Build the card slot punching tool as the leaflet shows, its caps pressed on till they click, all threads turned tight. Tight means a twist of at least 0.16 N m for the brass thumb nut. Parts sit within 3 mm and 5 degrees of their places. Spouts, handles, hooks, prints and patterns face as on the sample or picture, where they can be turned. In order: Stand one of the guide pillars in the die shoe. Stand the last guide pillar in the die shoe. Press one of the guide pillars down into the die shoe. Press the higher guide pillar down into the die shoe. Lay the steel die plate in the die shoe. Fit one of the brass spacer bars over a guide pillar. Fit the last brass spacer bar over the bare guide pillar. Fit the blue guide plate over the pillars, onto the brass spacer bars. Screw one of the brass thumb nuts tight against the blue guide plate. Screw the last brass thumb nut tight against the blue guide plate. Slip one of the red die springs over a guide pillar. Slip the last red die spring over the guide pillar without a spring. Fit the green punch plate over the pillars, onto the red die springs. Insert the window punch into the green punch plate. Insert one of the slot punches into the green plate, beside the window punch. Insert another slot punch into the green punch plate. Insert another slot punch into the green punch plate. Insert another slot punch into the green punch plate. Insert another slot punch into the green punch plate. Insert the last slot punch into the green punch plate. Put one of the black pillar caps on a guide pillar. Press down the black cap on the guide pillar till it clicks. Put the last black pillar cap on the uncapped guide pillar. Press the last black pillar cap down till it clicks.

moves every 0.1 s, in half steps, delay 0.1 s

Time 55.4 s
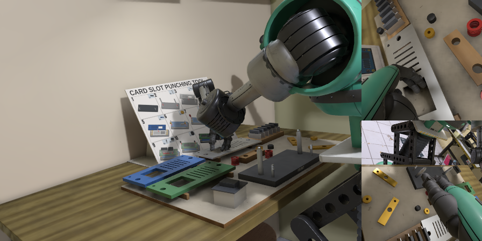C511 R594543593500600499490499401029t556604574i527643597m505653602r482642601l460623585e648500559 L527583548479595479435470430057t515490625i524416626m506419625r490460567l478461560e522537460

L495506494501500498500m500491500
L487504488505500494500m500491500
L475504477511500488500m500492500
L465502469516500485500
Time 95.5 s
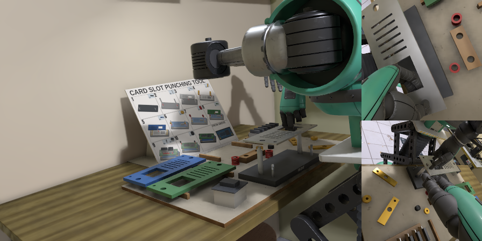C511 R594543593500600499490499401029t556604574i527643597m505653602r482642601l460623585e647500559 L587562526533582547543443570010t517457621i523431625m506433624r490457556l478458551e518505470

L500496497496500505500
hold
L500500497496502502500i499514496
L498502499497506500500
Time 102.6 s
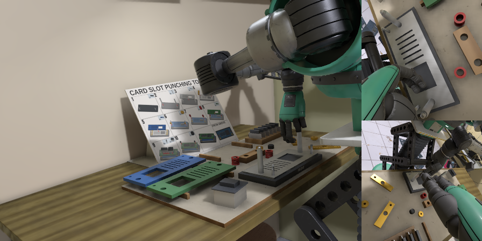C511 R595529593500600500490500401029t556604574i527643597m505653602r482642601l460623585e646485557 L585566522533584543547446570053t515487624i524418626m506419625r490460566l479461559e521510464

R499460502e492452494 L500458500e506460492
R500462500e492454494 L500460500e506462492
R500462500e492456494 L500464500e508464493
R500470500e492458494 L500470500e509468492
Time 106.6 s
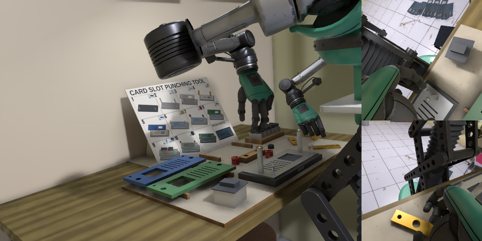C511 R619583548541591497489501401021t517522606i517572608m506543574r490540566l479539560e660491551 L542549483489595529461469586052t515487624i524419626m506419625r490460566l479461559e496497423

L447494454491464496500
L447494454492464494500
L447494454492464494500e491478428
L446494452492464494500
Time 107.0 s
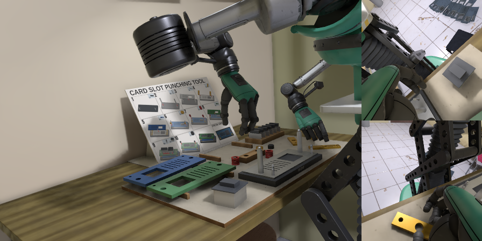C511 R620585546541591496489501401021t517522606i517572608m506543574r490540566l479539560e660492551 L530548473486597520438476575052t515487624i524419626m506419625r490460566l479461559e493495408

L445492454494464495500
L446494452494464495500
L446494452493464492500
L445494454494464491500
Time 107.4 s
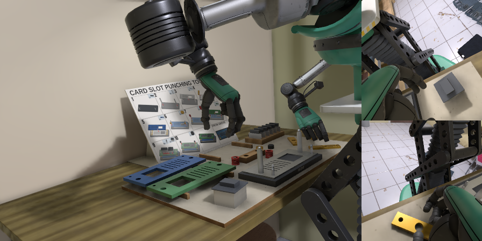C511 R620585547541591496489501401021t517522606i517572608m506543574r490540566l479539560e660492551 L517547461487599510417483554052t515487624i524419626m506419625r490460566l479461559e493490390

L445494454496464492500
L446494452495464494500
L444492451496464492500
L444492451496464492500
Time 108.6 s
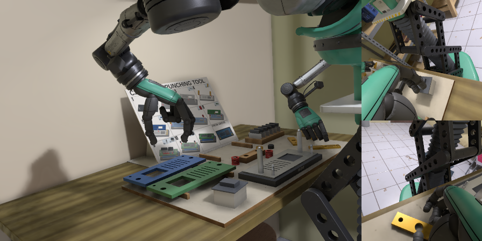C511 R620585546541591496489501401021t517522606i517572608m506543574r490540566l479539560e660492551 L489544436500600501400500493052t515487624i524419626m506419625r490460566l479461559e501480366

hold
hold
Re491486506
Re483478510
Re480474510
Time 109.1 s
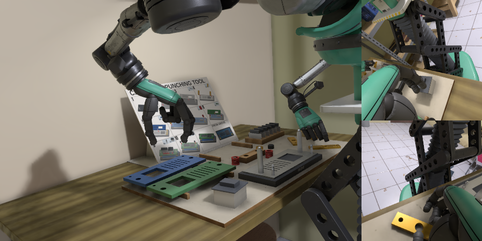C511 R620585546541591496489501401021t517522606i517572608m506543574r490540566l479539560e660491551 L489544436499600500400499493052t515487624i524419626m506419625r490460566l479461559e501480366

Re477472511
Re476470509
Re477472508
Re468470509
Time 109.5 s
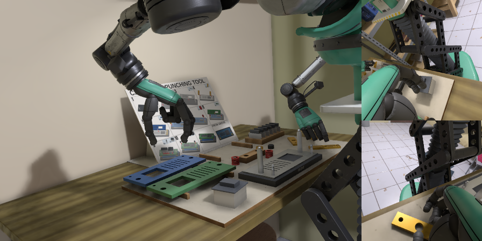C511 R620585546541591496489501401021t517522606i517572608m506543574r490540566l479539560e654484553 L489544436499600500400499493052t515487624i524419626m506419625r490460566l479461559e501480366

R502500501e470472507
Re479482505
hold
hold
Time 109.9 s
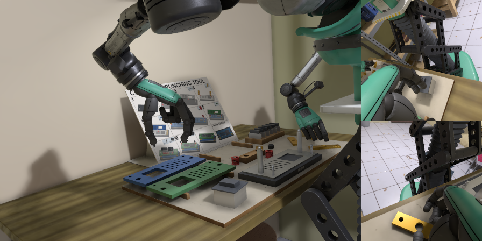C511 R620585547541591496489501401021t517522606i517572608m506543574r490540566l479539560e649480555 L489544436499600500400499493052t515487624i524419626m506419625r490460566l479461559e501480366

hold
R501514498500502500500
R501530498e497532498
R501536498e501540496
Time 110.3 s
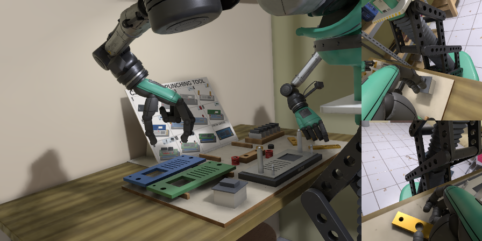C511 R620587546541591496488501401021t517522606i517572608m506543574r490540566l479539560e649483554 L489544436499600500400499493052t515487624i524419626m506419625r490460566l479461559e501480366

R501532498e505536494
R501520498500500500500
hold
R500500500
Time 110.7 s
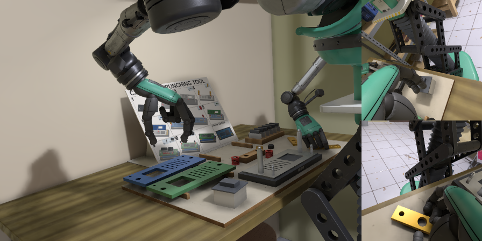C511 R620593546542591495488500401021t517522606i517572608m506543574r490540566l479539560e649488553 L489544436499600500400499493052t515487624i524419626m506419625r490460566l479461559e501480366

Rt500503500i500497500
Rt500505500i500495500
hold
Rt500503500i500495500
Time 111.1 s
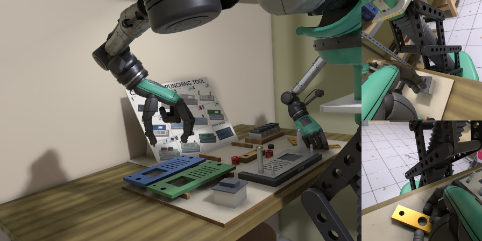C511 R620593546542591495488501401016t517525606i517569608m506543574r490540566l479539560e649488553 L489544436499600500400499493052t515487624i524419626m506419625r490460566l479461559e501480366

Ri500495500
Rt500502500
Rt500499499i500499499
Rt500503498i501496497m500500498r500500499l500501499
Rt500507497i501492496m500500497r500500497l500500497
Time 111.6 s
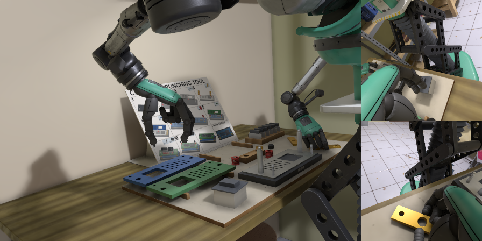C511 R620592546542591495488501401013t517526607i517565608m506543574r490540566l479539560e649488553 L489544436499600500400499493052t515487624i524419626m506419625r490460566l479461559e501480366

Rt501508498m500500497
Rt501509497i502490496m500500497r500500497l501500497
Ri502490496m500500497r500500497
Rm500500497l501501498
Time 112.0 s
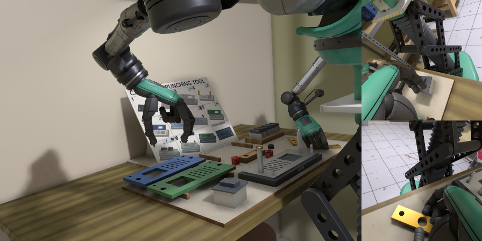C511 R620592546542591495488501401012t517527606i518565607m506543571r490540563l479539557e649488553 L489544436499600500400499493052t515487624i524419626m506419625r490460566l479461559e501480366

Rm500500497r500500497l500500498
hold
R500498500m501500497r500501497l500500498
R498482499500502500500
R494462495500504500500m500500497r500501498l500501498e531492498
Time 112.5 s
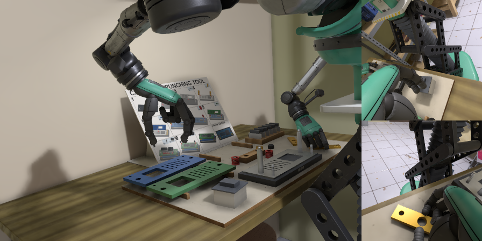C511 R620592546542591495488501401011t518528607i518565608m506543566r490540559l479539553e649487553 L489544436499600500400499493052t515487624i524419626m506419625r490460566l479461559e501480366

R478446483500514500500e546494495
R464438471500526500500
R452440464500534500500m500502499r500501499l500501499
R445446460500536500500
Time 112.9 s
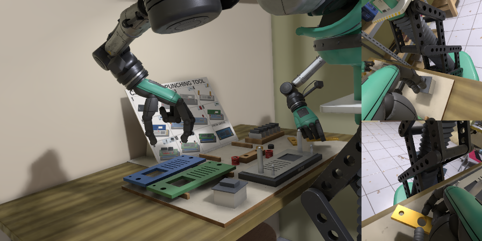C511 R615581542540591490475501403011t518528607i518565608m506543563r490541557l478540552e658484553 L489544436499600500400499493052t515487624i524419626m506419625r490460566l479461559e501480366

R444452458498538499500
R444454458498538499500r499502499l500501500
R445454460499538502500e517482498
R447454458499538502500
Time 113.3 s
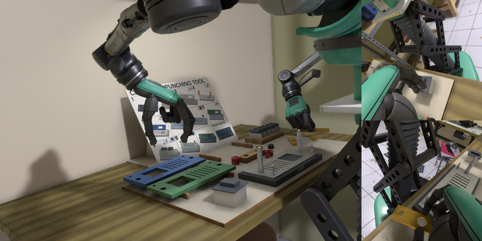C511 R604572534538591481452501412012t518528607i518565608m506545563r490542556l478541551e661482552 L489544436499600500400499493052t515487624i524419626m506419625r490460566l479461559e501480366

R450458460500538500500
R456468462500534500500
R469494475499522502500
R482516487499512502500
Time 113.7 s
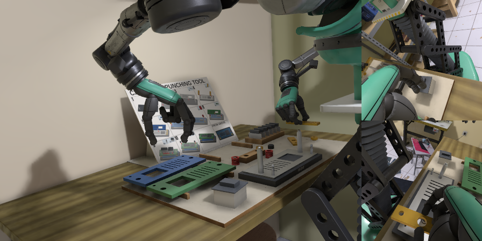C511 R592563524530591471429501429012t518528607i518565608m506545563r490543556l478542551e664480552 L489544436499600500400499493052t515487624i524419626m506419625r490460566l479461559e501480366

R494516495
R498506499
hold
hold
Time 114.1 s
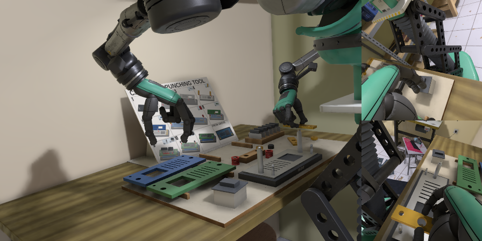C511 R591566523529591469427500432012t518528607i518565608m506545563r490543556l478542551e664481552 L489544437499600500400499493052t515487624i524419626m506419625r490460566l479461559e501480366

hold
R502502501502498501500
R502510501
R500518500500498500500
R500522500
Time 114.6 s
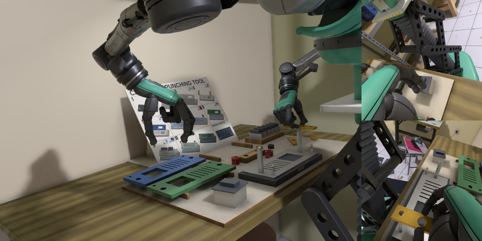C511 R591567523529591470428500431012t518528607i518565608m506545563r490543556l478542551e663481552 L489544436499600500400499493052t515487624i524419626m506419625r490460566l479461559e501480366

R500524500
R500530500
R502540501e483514503
R504550501e478516503
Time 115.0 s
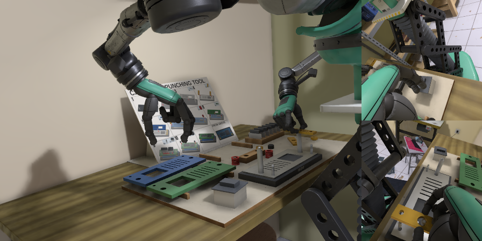C511 R590572523528591470428500431011t519528606i518564607m506545563r490543556l478542551e660484552 L489544436499600501400499493052t515487624i524419626m506419625r490460566l479461559e501480366

R502548501t500507498i501493498e479518502
R503544500t500504499i500496500e483520500
R501542498t500502500i500497501e483520500
R504536498t500501500i500498500e486518499
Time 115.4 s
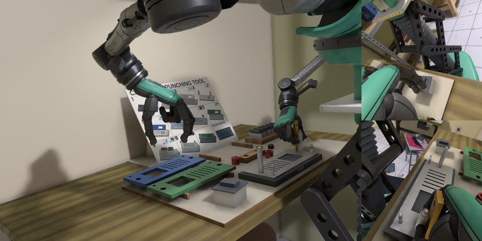C511 R590582524529591470428500431004t518533605i518559606m506545563r490543556l478542551e656488553 L489544437499600500400499493052t515487624i524419626m506419625r490460566l479461559e501480366

R504528498t499499501i500499500e491514498
R503516500t499498501m500499502r500499502l501499501e496508499
Rt499497501i500499500m500499503r500499503l501499502e497502500
Rt500498500i500501500m500499505r500499504l501499503
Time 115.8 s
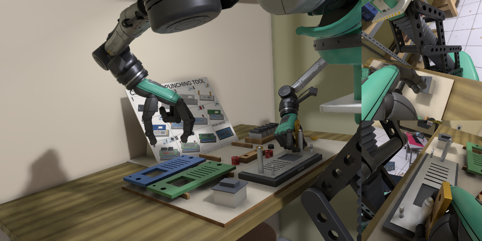C511 R591586523529591470428500431005t518532606i518560607m506545563r490543556l478542551e654490552 L489544436499600500400499493052t515487624i524419626m506419625r490460566l479461559e501480366

Rm500499505r500499503l501499503
Rt500501501i500503501m500499507r500499504l500499504
Rt500502500m500500507
Rm500500506r500500502
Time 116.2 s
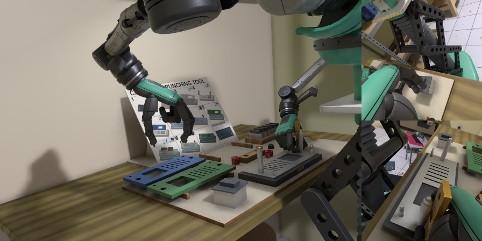C511 R591587524529591470428500431007t518531606i518562608m506543569r490541562l478540556e654489552 L489544436499600500400499493052t515487624i524419626m506419625r490460566l479461559e501480366

Rm500501506r500500502l500500502
Rt500500501m500501507r500500502
Rt500499501r500500502
Rl501500501
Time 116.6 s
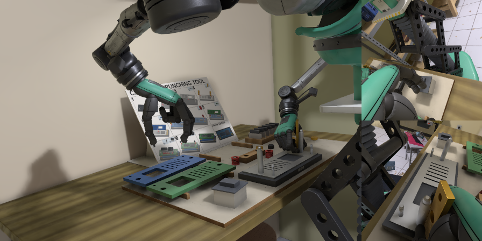C511 R591587524529591470428500431007t518532606i518563608m506544577r490541564l478540558e654489552 L489544436499600500400499493052t515487624i524419626m506419625r490460566l479461559e501480366

Rm500500502r500499501
Rr500499501
Rl500499501
Rm500499499
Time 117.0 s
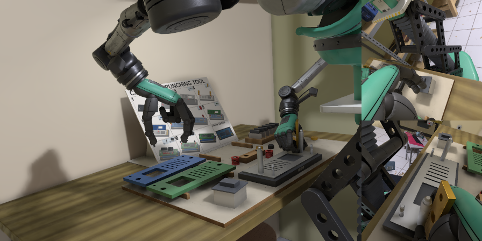C511 R591587524529591470428500431008t518531607i518563608m506544579r490540565l479540559e654489552 L489544436499600500400499493052t515487624i524419626m506419625r490460566l479461559e501480366

R501492498m500498498
R500480500m499499499
R500480500m499499498
Rm500500497
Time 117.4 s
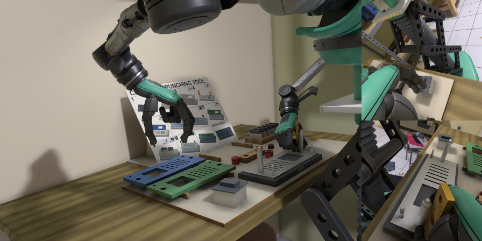C511 R591585523529591470428500430007t518531607i518563608m506543578r490540566l478539560e655489552 L489544436499600500400499493052t515487624i524419626m506419625r490460566l479461559e501480366

hold
Rm501500498
Rt500499500i500501500m500501498
R502498501t500498500i499503500m500501498
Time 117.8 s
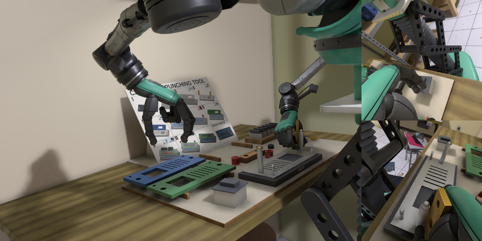C511 R591584523529591470428500431007t518531607i518563608m506543575r490540566l478539560e656488552 L489544436499600500400499493052t515487624i524419626m506419625r490460566l479461559e501480366

R500498503t500499500i500501500m500500499
R501498506500498500500t499496500i499504500
R501500506500494500500t500499500i500501500
R501500506500490500500t499494500i499506500
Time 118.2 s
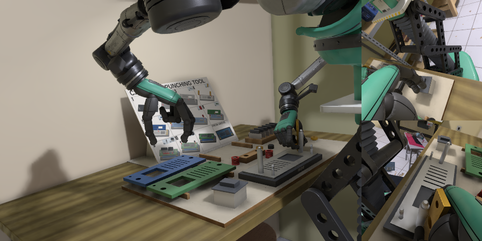C511 R591583524529591470429500430012t517528607i518566608m506544574r490540566l478539560e655488553 L489544436499600500400499493052t515487624i524419626m506419625r490460566l479461559e501480366

R501500506500486500500t500498500i500500499
R501498506500484500500t499494500i499505499
R501498506500482500500t500498500i500501500
R501500506500482500500t499494500i499506500
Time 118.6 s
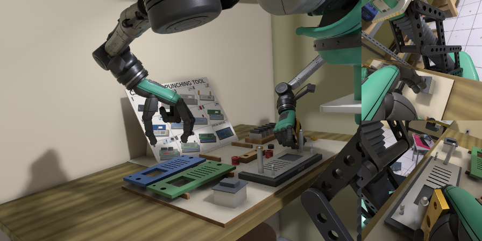C511 R591583525532591473435500424017t517524607i517569607m506543574r490540566l478539560e653489553 L489544436499600500400499493052t515487624i524419626m506419625r490460566l479461559e501480366

R500500503500482500500t500497500i500501500
R500500503500482500500t499495500i499506500
R499498504500480500500t499496500i499506500
R499498502500480500500i499505500
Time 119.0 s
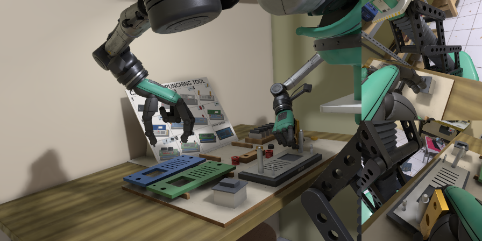C511 R591583526535591477446500416024t516519607i517573608m506543574r490540566l478539560e649489553 L489544436499600500400499493052t515487624i524419626m506419625r490460566l479461559e501480366

R497498500500482500500t500498500
R496498502501484498500e474498501
R494498501500484500500
R493496502502488501500
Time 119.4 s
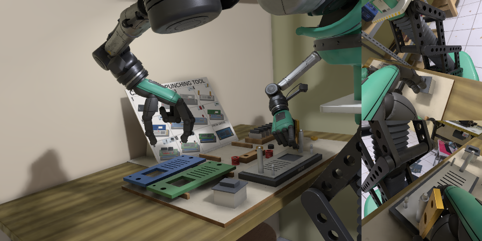C511 R591583527538591482458500409030t516516607i516578608m506543574r490540566l478539560e645490553 L489544436499600500400499493052t515487624i524419626m506419625r490460566l479461559e501480366

R494494501502494504500
R496494502
hold
hold
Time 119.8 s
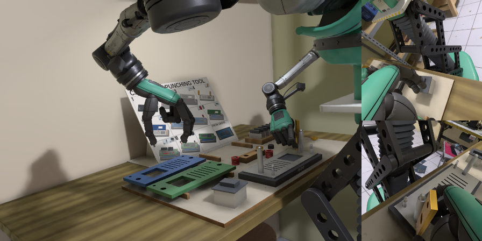C511 R590582528537592485463500407030t516516607i516578608m506543574r490540566l478539560e643489553 L489544436499600500400499493052t515487624i524419626m506419625r490460566l479461559e501480366

hold
R500482500
R500466500
R500454500
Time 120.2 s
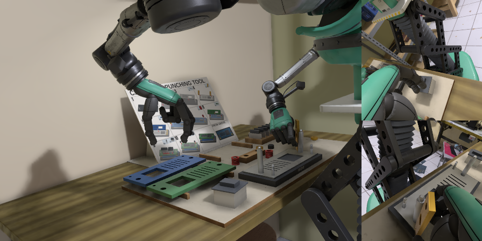C511 R590579528537592485463500407030t516516607i516578608m506543574r490540566l478539560e645487554 L489544436499600500400499493052t515487624i524419626m506419625r490460566l479461559e501480366

R501448498e516470505
R502448501500498500500
R502456501498494499500
R502470501498490499500
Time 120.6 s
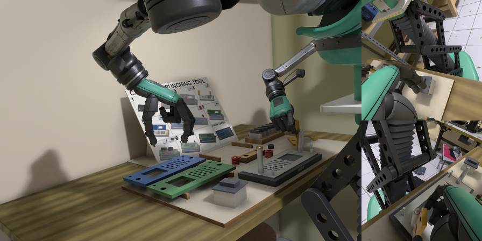C511 R590570528537592486464500407030t516516607i516578608m506543574r490540566l478539560e647483554 L489544436499600500400499493052t515487624i524419626m506419625r490460566l479461559e501480366

R500484503500488497500
R500494503500486497500
R502498501498486499500
R502498501500488500500
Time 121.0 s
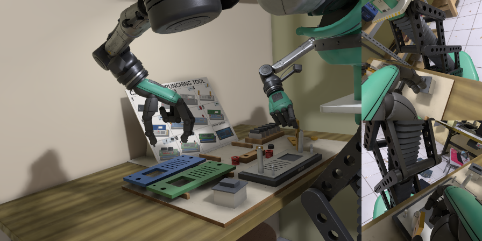C511 R590566528539591489473500404030t516516607i516578608m506543574r490540566l478539560e646482555 L489544436499600500400499493052t515487624i524419626m506419625r490460566l479461559e501480366

R502500501501488498500
R502500501501490498500
R502500501498490499500t500502500i500497500
R502500501498490499500i500498500
